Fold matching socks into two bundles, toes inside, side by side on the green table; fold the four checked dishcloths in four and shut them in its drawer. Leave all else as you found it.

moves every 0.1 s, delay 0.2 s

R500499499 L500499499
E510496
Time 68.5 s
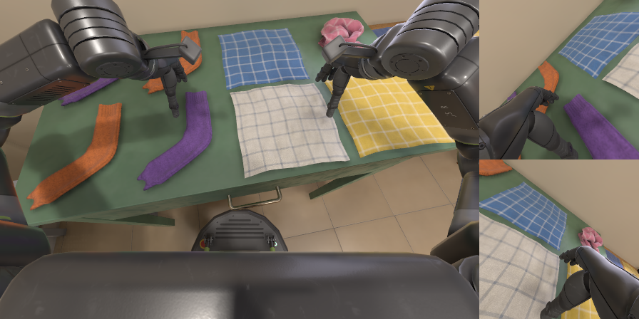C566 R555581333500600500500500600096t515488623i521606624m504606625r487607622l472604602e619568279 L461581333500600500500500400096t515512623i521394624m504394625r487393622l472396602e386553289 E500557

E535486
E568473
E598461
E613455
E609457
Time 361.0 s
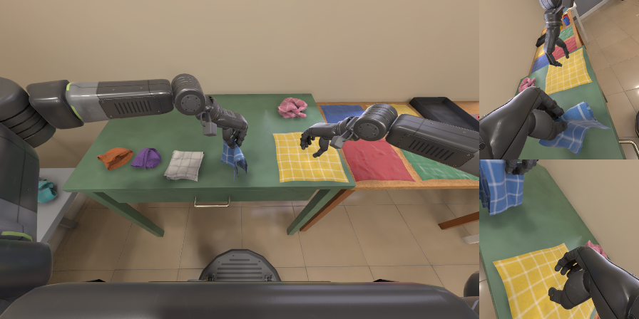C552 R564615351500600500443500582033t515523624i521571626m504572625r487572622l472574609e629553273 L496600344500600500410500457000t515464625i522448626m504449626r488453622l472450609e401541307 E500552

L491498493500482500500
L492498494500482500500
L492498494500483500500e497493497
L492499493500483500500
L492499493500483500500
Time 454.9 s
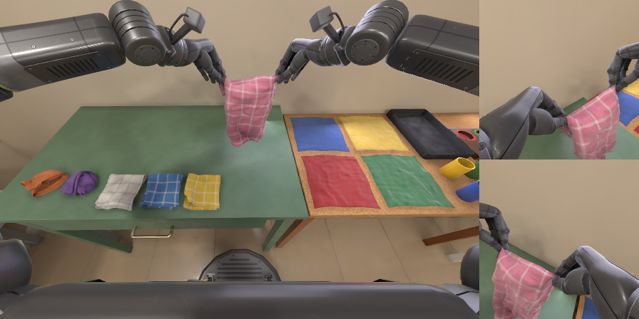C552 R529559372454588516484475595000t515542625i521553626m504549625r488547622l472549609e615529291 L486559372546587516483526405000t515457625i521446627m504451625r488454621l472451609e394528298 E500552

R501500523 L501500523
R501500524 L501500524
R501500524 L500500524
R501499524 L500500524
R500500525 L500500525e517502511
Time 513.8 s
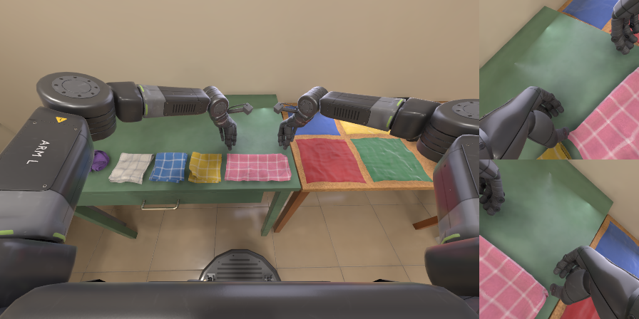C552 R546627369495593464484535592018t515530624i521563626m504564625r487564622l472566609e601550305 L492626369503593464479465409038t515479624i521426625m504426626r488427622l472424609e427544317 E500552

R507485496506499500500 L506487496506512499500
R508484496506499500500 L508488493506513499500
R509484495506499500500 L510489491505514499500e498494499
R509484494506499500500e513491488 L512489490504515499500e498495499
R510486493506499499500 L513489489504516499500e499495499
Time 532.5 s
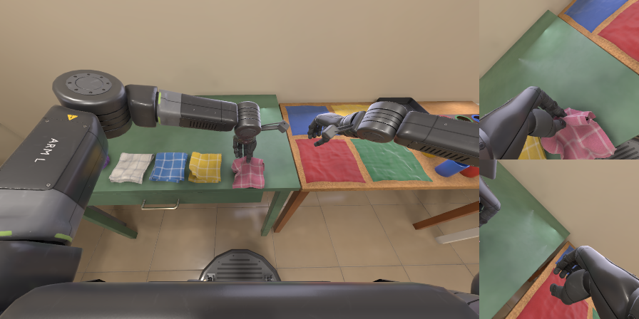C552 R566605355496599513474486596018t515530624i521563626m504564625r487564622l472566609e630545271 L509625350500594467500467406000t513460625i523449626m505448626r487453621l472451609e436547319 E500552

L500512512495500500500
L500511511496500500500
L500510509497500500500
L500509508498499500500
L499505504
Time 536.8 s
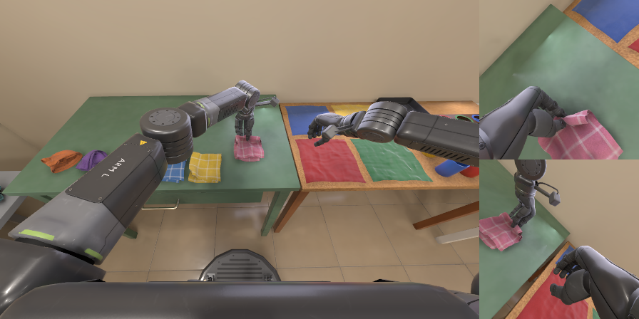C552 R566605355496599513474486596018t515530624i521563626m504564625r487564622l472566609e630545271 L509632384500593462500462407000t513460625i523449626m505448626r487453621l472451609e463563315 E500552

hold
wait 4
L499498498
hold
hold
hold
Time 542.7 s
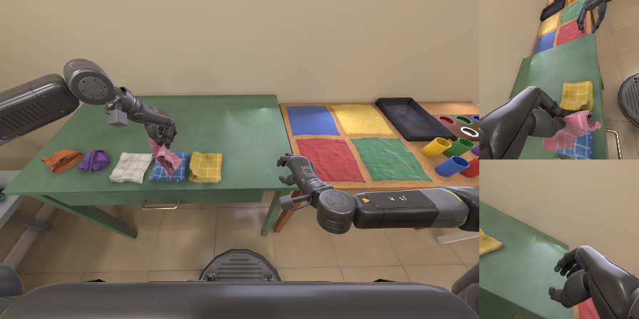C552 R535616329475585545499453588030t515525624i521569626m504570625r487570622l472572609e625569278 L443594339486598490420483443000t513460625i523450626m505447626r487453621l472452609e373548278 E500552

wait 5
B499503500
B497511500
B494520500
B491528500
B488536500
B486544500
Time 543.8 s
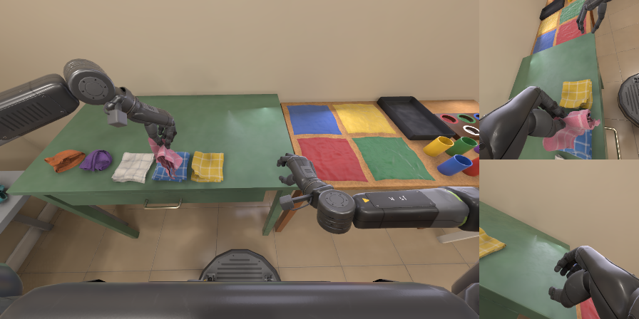C552 R535616329474585545500453588030t515525624i521569626m504570625r487570622l472572609e621569277 L442593339485598490420482443000t513460625i523450626m505447626r487453621l472451609e370548277 E500552

B485550500
B483555501
B482559501
B481562500
B480564500
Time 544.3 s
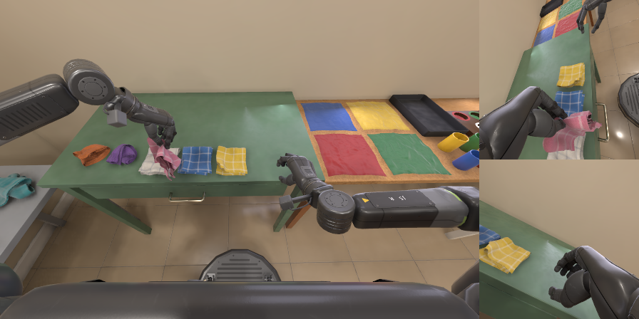C552 R535616329474585545499453588030t515525624i521569626m504570625r487570622l472572609e621569277 L443594339485598490420482443000t513460625i523450626m505447626r487453621l472452609e370548277 E500552

B480565500
B481563500
B481561500
B482556501
B483553501
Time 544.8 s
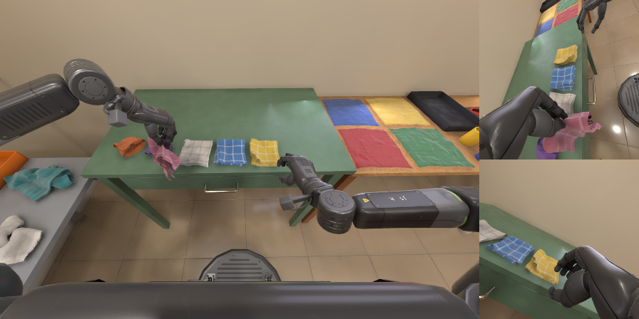C552 R536616329475585545499453588030t515525624i521569626m504570625r487570622l472572609e622569277 L443594339486598490419483443000t513460625i523450626m505447626r487453621l472452609e371548278 E500552

B486546500
B488540500
B490533500
B492524500
B495516500
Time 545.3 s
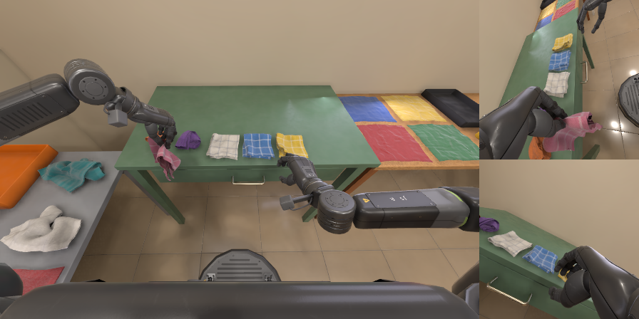C552 R536616329475585545499453588030t515525624i521569626m504570625r487570622l472572609e624569277 L443594339486599490419483443000t513460625i523450626m505447626r487453621l472452609e373548279 E500552

B498507500
hold
hold
B500500500
hold
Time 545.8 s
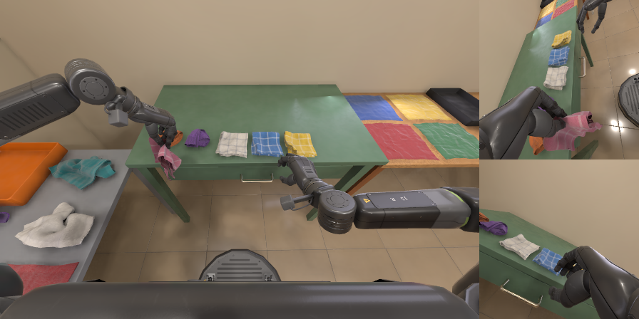C552 R536616329475585545499453588030t515525624i521569626m504570625r487570622l472572609e625569277 L443593339486598490419483443000t513460625i523450626m505447626r487453621l472452609e374548279 E500552

hold
hold
hold
hold
hold
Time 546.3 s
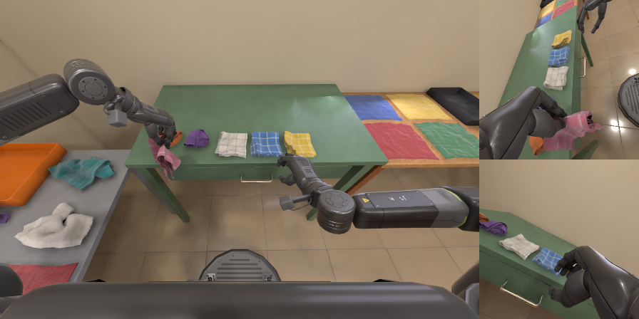C552 R535616329475585545499453588030t515525624i521569626m504570625r487570622l472572609e625569278 L443594339486598490420483443000t513460625i523450626m505447626r487453621l472452609e374548279 E500552

hold
hold
hold
hold
hold
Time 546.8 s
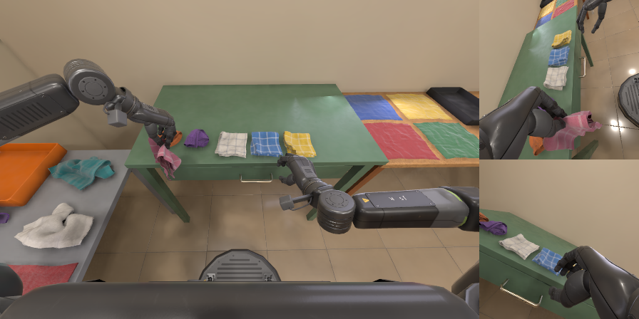C552 R535616329475585545499453588030t515525624i521569626m504570625r487570622l472572609e625569278 L443594339486598490420483443000t513460625i523450626m505447626r487453621l472452609e373548278 E500552

R496504500t500502500i500498500m500498500r500498500l500498500
R491510501501500499500t501505499i500497499m500499500
R487514502t500501500i500498500m500498500
R486516503501501499500
R486517503501501499500
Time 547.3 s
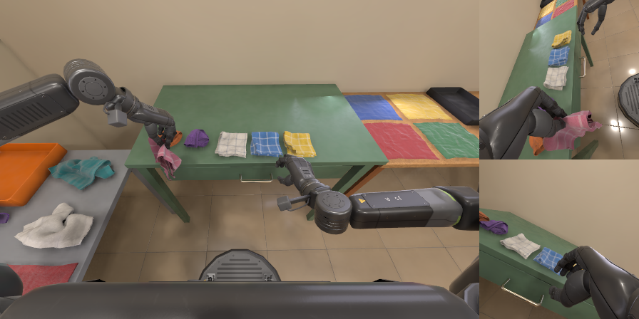C552 R533619329475585546499452588025t515527624i521567625m504568625r487568622l472570609e622573281 L443594339486598490420483443000t513460625i523450626m505447626r487453621l472452609e373548279 E500552

R486518503502501498500
R486519504e482515513
R487522504e482514512
R488522505501500499500
R489523504
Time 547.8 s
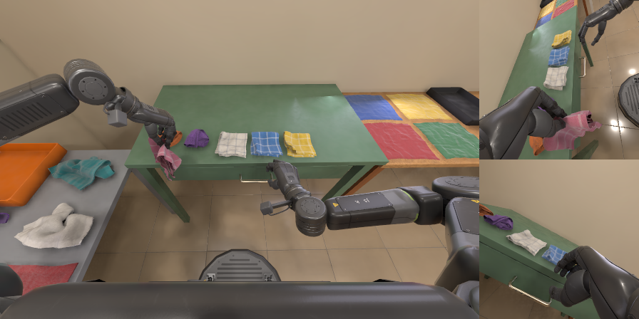C552 R525630332478585548499451587026t515526624i521567626m504567625r487568622l472570609e613581287 L443594339486598490420483443000t513460625i523450626m505447626r487453621l472452609e373548278 E500552

R490522505
R491522506
R493523507e488511504
R494523508e488509505
R495522510e489508504
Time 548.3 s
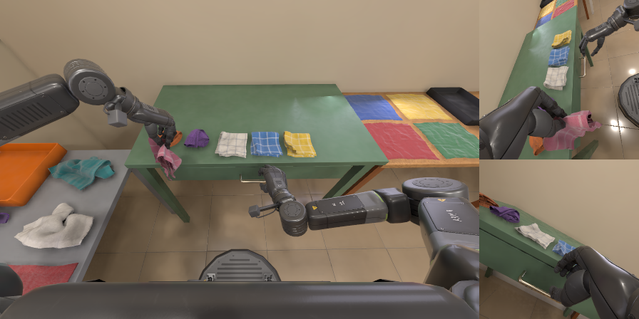C552 R520642335478585548499450587026t515526624i521567626m504567625r487568622l472570609e606588290 L443594339486598490419483443000t513460625i523450626m505447626r487453621l472452609e373548278 E500552

R496521511e490508503
R497519510
R498518509
R498515509
R499513508
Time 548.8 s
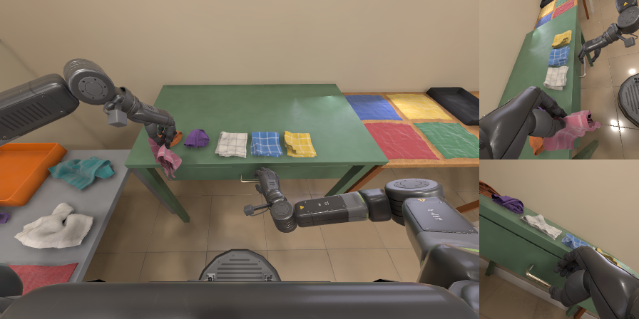C552 R518652340478585548499450587026t515526624i521567626m504567625r487568622l472570609e601592291 L443594339486598490419483443000t513460625i523450626m505447626r487453621l472452609e373548278 E500552

R499508504
R500502501
hold
hold
hold
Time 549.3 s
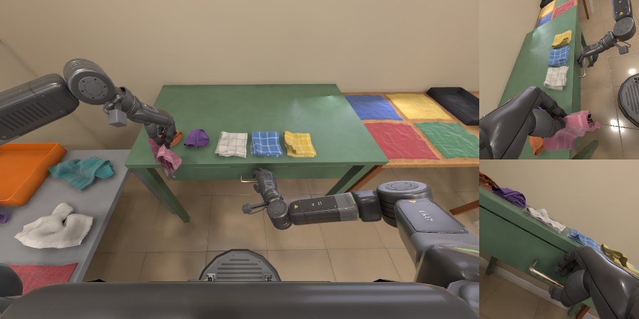C552 R517656342478585548499450587026t515526624i521567626m504567625r487568622l472570609e599594291 L443594339486598490420483443000t513460625i523450626m505447626r487453621l472452609e373548278 E500552

R501501500
R500503501
R500504502
R499504502
R499504502
R499504502
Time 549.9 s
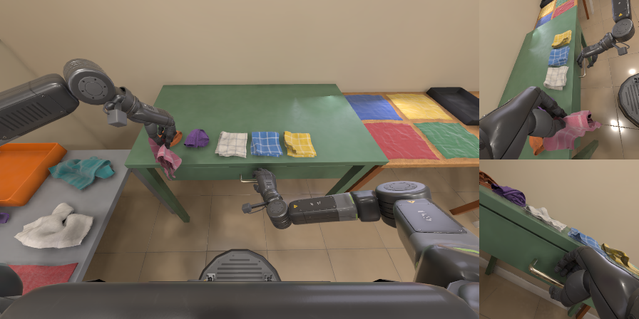C552 R517658343478585548499450587026t515526624i521567626m504567625r487568622l472570609e598595291 L443594339486598490420483443000t513460625i523450626m505447626r487453621l472451609e373548278 E500552

R500504502e496500503
R499504502
R499504503
hold
R501501501m500502501
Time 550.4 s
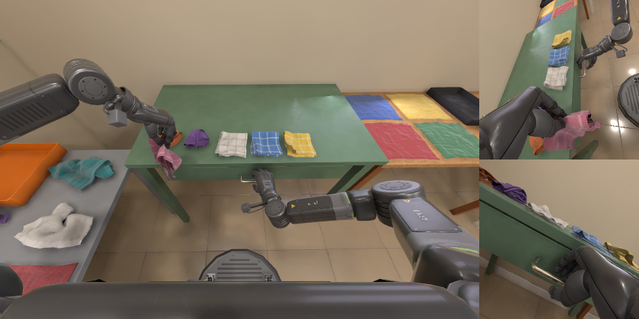C552 R516661345478585548499450587025t515526624i521567626m504565625r487568622l472570609e597596292 L443594339486598490420483443000t513460625i523450626m505447626r487453621l472451609e373548278 E500552

Rm500503501
hold
R501499501m500504501
Rt500505500i500494500m500497501r500495500l501495500
R501500501500501500500m500496501
Rt500505500i500494500m500495500r500495500l500495500
R500501500t500505500i500494500m500494500r500495500l500496500
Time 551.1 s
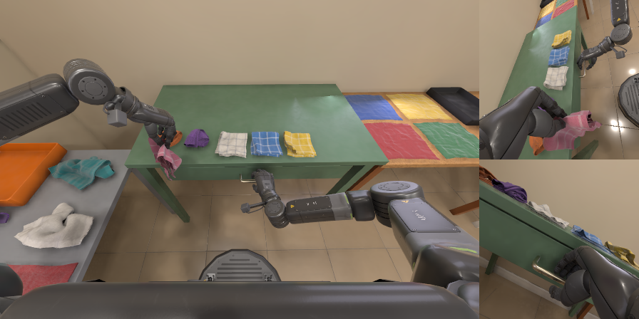C552 R516661345479585549499450587019t515529625i521563626m504563626r487564622l473566609e596596292 L443594339486598490419483443000t513460625i523450626m505447626r487453621l472452609e373548278 E500552

Rt500505500i500494500m500494500r500495500l500496500
R500500500t500505500i500493500m500494500r500495500l500496500
Rt500505500i500493500m500494500r500495500l500496500
Rt500505500m500494500r500495500l500496500
R501499499t500505500r500494500l500496500
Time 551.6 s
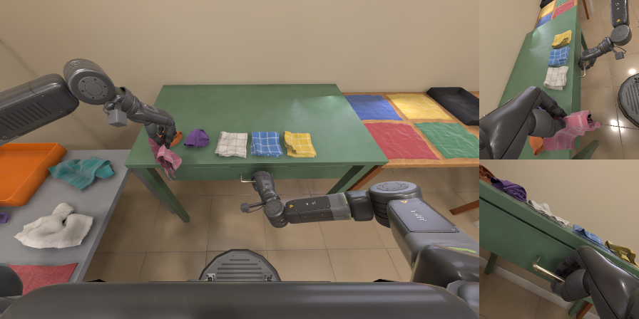C552 R516662345479585549499450587003t515536625i521554626m504554626r487557622l472560609e596596292 L443594339486598490419483443000t513460625i523450626m505447626r487453621l472452609e373548278 E500552

Rt501509497i499492497m500498498r500492500l500492500
Rt502520491i498486494m500497497l500491500
Rt504529485i498481491m500495496l501496500
Rl503496499
Rt503526487l504495498
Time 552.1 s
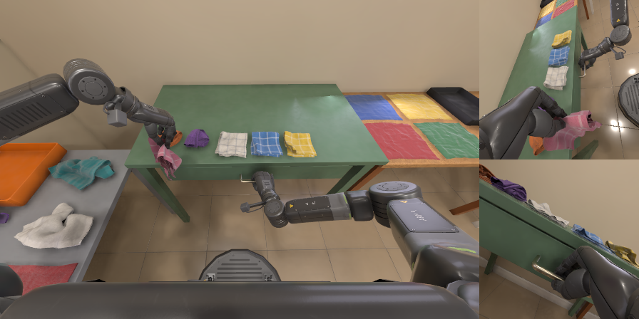C552 R516662345479585548499450587000t515540624i520551625m504548623r487547622l471554610e596596292 L443594339486598490419483443000t513460625i523450626m505447626r487453621l472451609e374548278 E500552

Rt503525488l502496498
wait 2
R501497498
R501497495t503526488l501497499
R501496493
R501497491
R501496489
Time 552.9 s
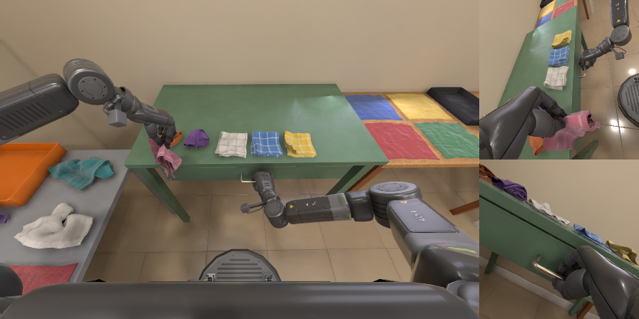C552 R516662344479585549499450587000t515542623i521552626m504547622r487547622l471555610e596596291 L443594339486598490419483443000t513460625i523450626m505447626r487453621l472451609e374548278 E500552

R501496488r501496498
R501496487499500500500
R501496488
R501496488
R501496489500500501500
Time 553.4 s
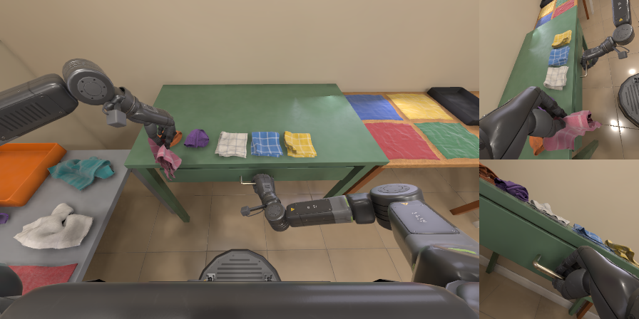C552 R516662341479585548498451587000t515542623i521552626m504548622r488546621l471555610e597597290 L443594338486598490419483443000t513460625i523450626m505447626r487453621l472452609e373548277 E500552

R501496489
R501496489
R501496488
R501496488
R501496488499501501500
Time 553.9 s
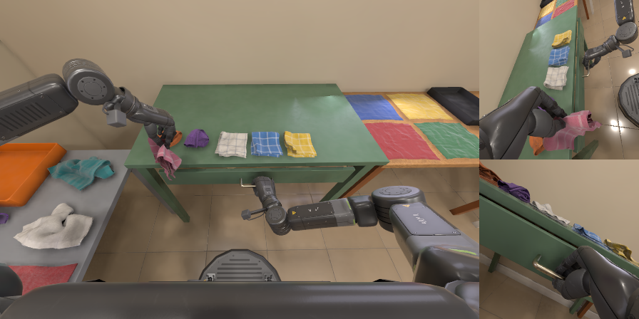C552 R517662338478585548498451587000t515542623i521552626m504548622r488546621l471555610e598598288 L443594338486598490419483443000t513460625i523450626m505447626r487453621l472451609e373548277 E500552

R501496489
R501496489
R501496489
R501496488
R501496488499500501500
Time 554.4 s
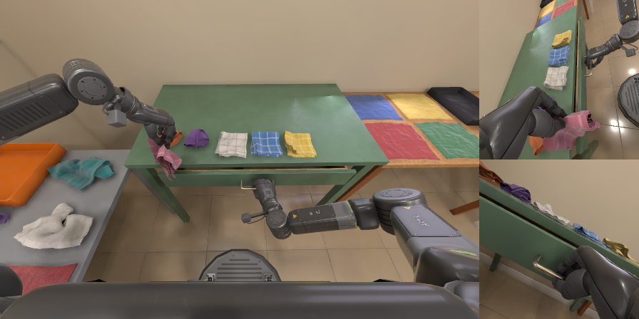C552 R517662335478585547499451587000t515542623i521552626m504548622r488546621l471555610e598598287 L443594338486598490419483443000t513460625i523450626m505447626r487453621l472451609e373548277 E500552

R501496488
R501496489
R501496488
R501496488
R501496488
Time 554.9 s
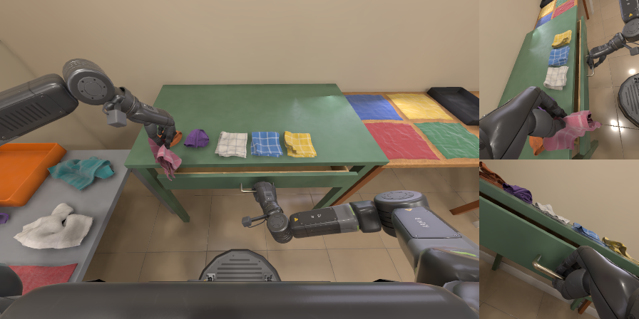C552 R517662332477586546499452588000t515542623i521552626m504548622r488546621l471555610e599599286 L443594338486598490419483443000t513460625i523450626m505447626r487453621l472452609e373548277 E500552

R501496488
R501496488
R501496489499500501500
R501496489
R501496488
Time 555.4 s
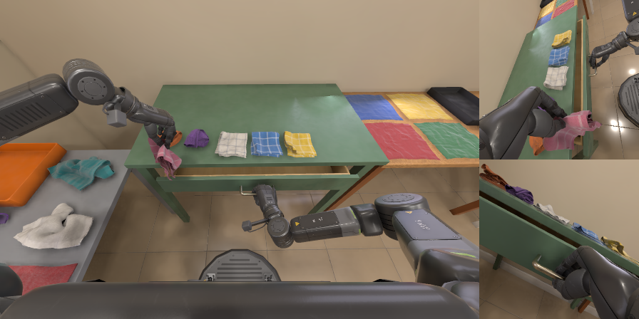C552 R517662329477586546499452588000t515542623i521552626m504548622r488546621l471555610e600600285 L443594338486598490419483443000t513460625i523450626m505447626r487453621l472452609e373548277 E500552

R501496488
R501496488
R501496488
R501496488499500501500
R501496488
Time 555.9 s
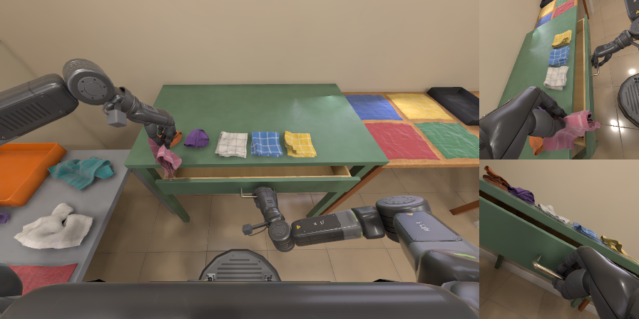C552 R517662326477586546499453588000t515542623i521552626m504548622r488546621l471555610e600600283 L443594338486598490419483443000t513460625i523450626m505447626r487453621l472451609e373548277 E500552

R501496488
R501496488
R501496488
R501496488
R501496488499500501500
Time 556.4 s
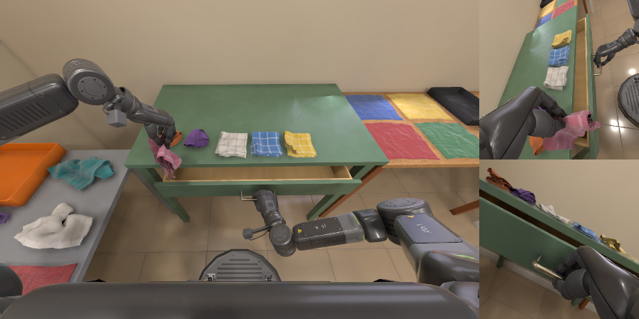C552 R517662323476586545499453588000t515542623i521552626m504548622r488546621l471555610e601601282 L443594338486598490419483443000t513460625i523450626m505447626r487453621l472452609e373548277 E500552

R501496488
R501496488
R501496488
R501496488
R502496488
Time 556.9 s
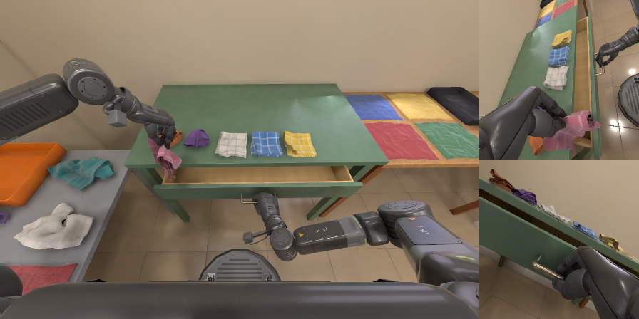C552 R517662319476586544498454589000t515542623i521552626m504548622r488546621l471555610e602602281 L443594338486598490419483443000t513460625i523450626m505447626r487453621l472451609e373548278 E500552

R502496488499500501500
R501496488
R501496488
R501496488
R502496488
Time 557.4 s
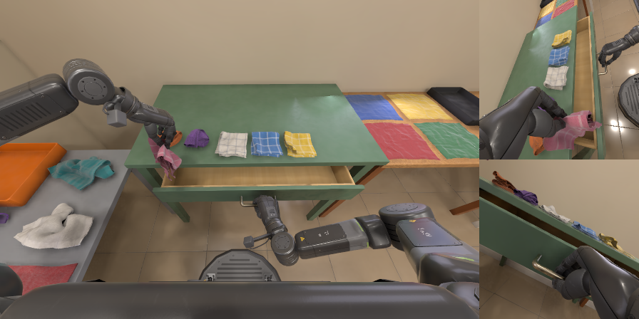C552 R517662316476587544498455589000t515542623i521552626m504548622r488546621l471554610e602602279 L443594338486598490419483443000t513460625i523450626m505447626r487453621l472452609e373548278 E500552

R501496488499500501500
R501496488
R501496488
R502496488
R502496488
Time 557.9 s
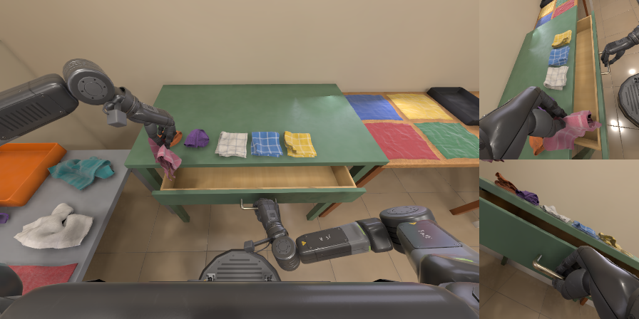C552 R517662313475587543498455589000t515542623i521552626m504548622r488546621l471554610e602603278 L443594338486598490419483443000t513460625i523450626m505447626r487453621l472452609e373548278 E500552

R501496489
R501496489499500501500
R501496488
R502496488
R502496488
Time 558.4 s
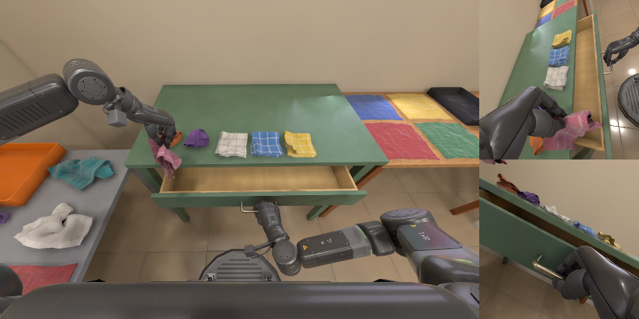C552 R517662310475587542498456590000t515542623i521552626m504548622r488546621l471554610e603604277 L443594339486598490419483443000t513460625i523450626m505447626r487453621l472452609e374548278 E500552

R501496488
R501496488499500501500
R502496488
R502496488
R502496488
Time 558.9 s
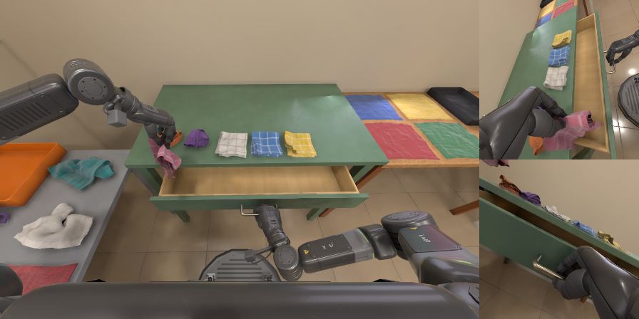C552 R517662307474587542498456590000t515542623i521553626m504548622r488545621l471554610e603604275 L443594339486598490419483443000t513460625i523450626m505447626r487453621l472452609e373548278 E500552

R502496488
R502496488499501501500
R502496488
R502496488499500501500
R502496488
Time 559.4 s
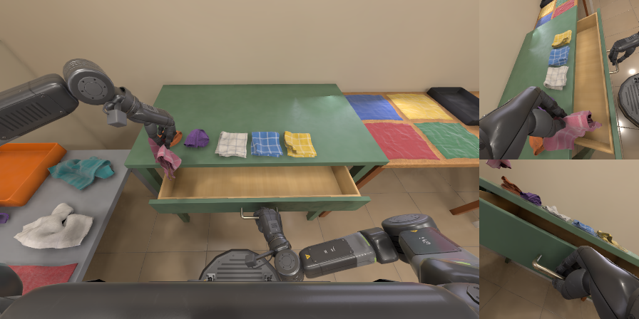C552 R517662304474587541499457590000t515542623i521552626m504547622r488545621l471554610e604605274 L443594339486598490420483443000t513460625i523450626m505447626r487453621l472452609e374548278 E500552

R502496488
R502496488
R502496488
R502496488499500501500
R502496488
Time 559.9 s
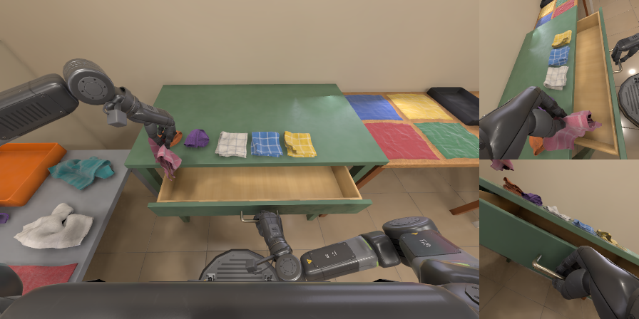C552 R517662301474587541498457590000t515542623i521553626m504547622r488545621l471554610e604606272 L443594339486598490419483443000t513460625i523450626m505447626r487453621l472451609e374548278 E500552

R502496488
R502496488
R502496488
R502496488
R502496488499500501500
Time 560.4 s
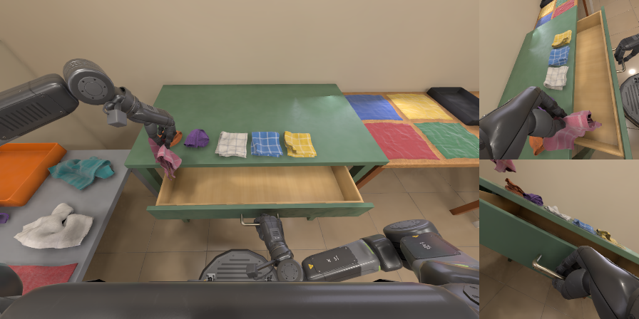C552 R517662298473588540498458591000t515542623i521553626m504547622r488545621l471554610e604607271 L443594339486598490419483443000t513460625i523450626m505447626r487453621l472452609e374548278 E500552

R502495488
R502495488
R502496488
R502496488
R502496488499500501500
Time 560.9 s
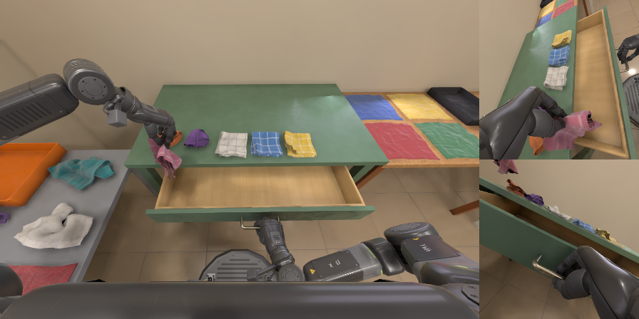C552 R517662295473588540498458591000t515542623i521553626m504547622r488545621l471554610e605607269 L443594339486598490419483443000t513460625i523450626m505447626r487453621l472452609e374548278 E500552

R502495488
R502495489
R502496491
hold
hold
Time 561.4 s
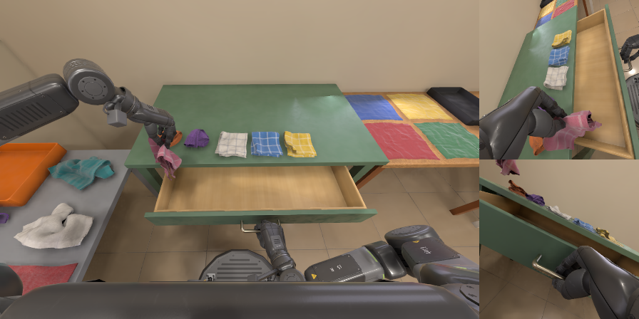C552 R517662292473588539498459591000t515542623i521553626m504547622r488545621l471554610e605608268 L443594339486598490419483443000t513460625i523450626m505447626r487453621l472452609e374548278 E500552

R502495494t502517493i499488495r500499499l501498500
R503495494499500502500t500504499i500497499m500499500r500499500l500499500
R504495494499499503500t500499500i500501500m500501500r500501500l500501500
R505494494499499504500t500499500m500502500r500501500
R506494493499499505500t500499499i500500499m500502499r500502500l500501499
R507494494500499505500t500499499i500500499m500501499r500502500l501501499
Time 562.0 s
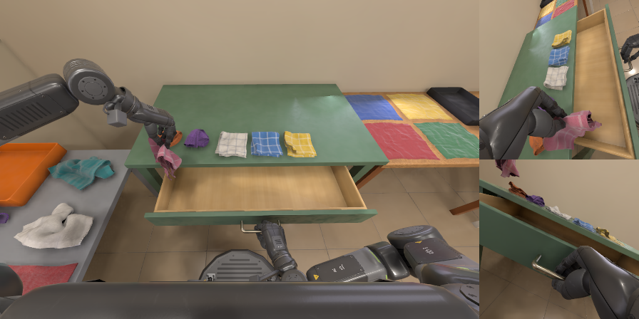C552 R518661292469587538498460591000t515539624i521557627m504550624r487548622l471556610e607607268 L443594339486598490419483443000t513460625i523450626m505447626r487453621l472452609e374548278 E500552

R507493494500498505500t500494500i500508500m500508500r499510501l500506499
R507492494500498504500t500488500i499510498m500512500r501516498l500510499
R505492494500499503500t500488500m501511499r500516498l501511499
R504494497500499503500t500495501i500502499m501508499r502511498l501507500
R504495499500499503500t500500501i500499500m501503500r501504500l500501500
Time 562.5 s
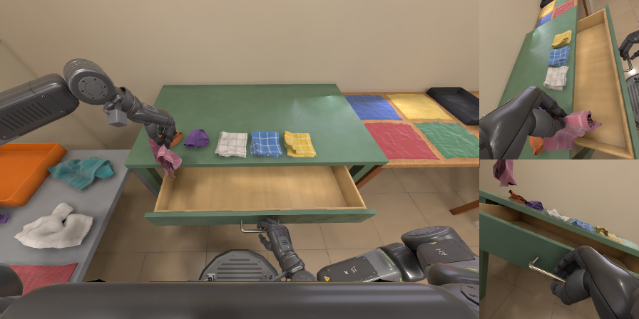C552 R520659291462585537499460591023t515528624i520567625m503565624r487565621l472567609e611603267 L443593339486598490420483443000t513460625i523450626m505447626r487453621l472452609e373548279 E500552

R504495500500499503500i500498501m500499501r500499501
R503494500m500497501r500497501l500498500
R504494500500499502500
R504494500500499502500
R504494500500499502500r500499500e505493502
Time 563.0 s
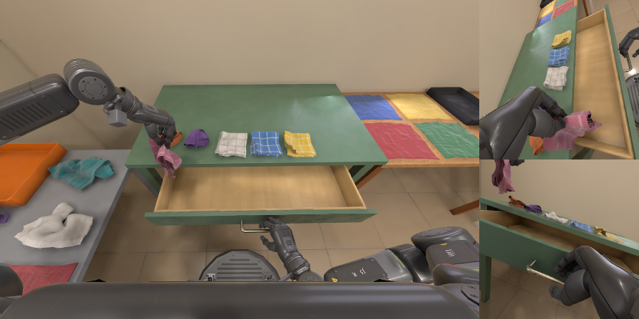C552 R522656290457583536499460591023t515528625i521566626m504566625r488566622l473568609e614600266 L443593339486598490419483443000t513460625i523450626m505447626r487453621l472452609e373548279 E500552

R504494499500499502500
R504495499500499502500
R503495500
R503495500499500502500
R504494500499500502500
